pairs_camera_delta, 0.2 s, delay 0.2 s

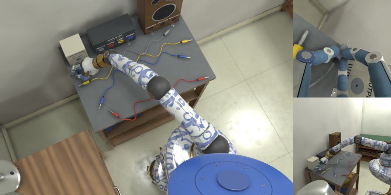R -358 -129 1630, -78 23 58, -37 -92 -13, 8, tips 0 -14 145, 7 4 144, -12 8 146. Base. Camera 1570, 0 -29 -96

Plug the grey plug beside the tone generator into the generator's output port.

position x=+4 y=-5 z=-14 grip=-2 thumb thumb_x=+0 thumb_y=+2 thumb_z=+0 index index_x=+2 index_y=+2 index_z=+1 middle middle_x=+1 middle_y=-4 middle_z=+0 | base forward=+0 left=+0 turn_left=+0.0
